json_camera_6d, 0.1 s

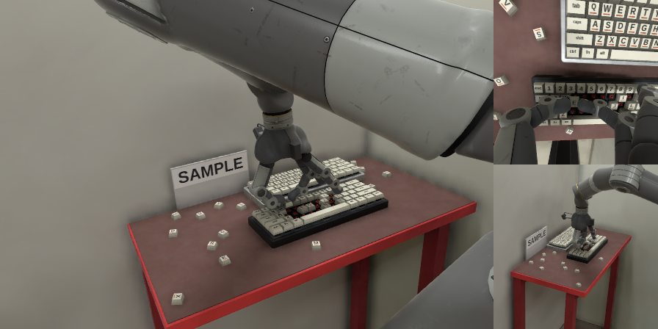R 89 79 826, 15 90 41, 89 -30 34, 9, tips 0 -20 158, 30 112 167, 0 13 160, -30 111 168. Camera 443, -8 -92 -38
{"arm": {"position": [0.089, 0.079, 0.826], "rotation": [-0.429, -0.313, 0.847, 0.892, -0.298, 0.342], "gripper": 0.009, "thumb": [0.000, -0.020, 0.158], "index": [0.030, 0.112, 0.167], "middle": [0.000, 0.013, 0.160], "ring": [-0.030, 0.111, 0.168]}}

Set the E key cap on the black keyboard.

{"arm": {"position": [0.091, 0.082, 0.827], "rotation": [-0.433, -0.312, 0.846, 0.889, -0.302, 0.343], "gripper": 0.000, "thumb": [0.000, -0.017, 0.157], "index": [0.030, 0.111, 0.167], "middle": [0.000, 0.010, 0.159], "ring": [-0.030, 0.111, 0.167]}}
